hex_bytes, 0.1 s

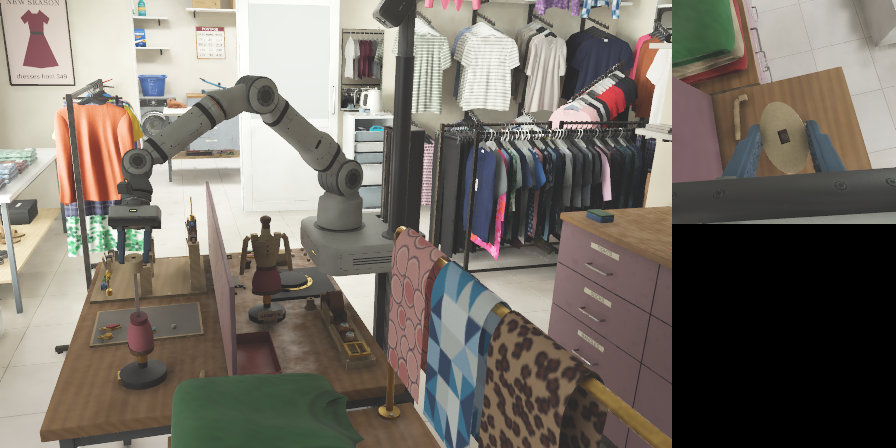R -456 476 1277, 6 86 -50, -99 0 -11, 43. Base. Camera 786, 1 29 96, 100 -2 0

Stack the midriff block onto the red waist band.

7EE7FF81E800800800B14800800800
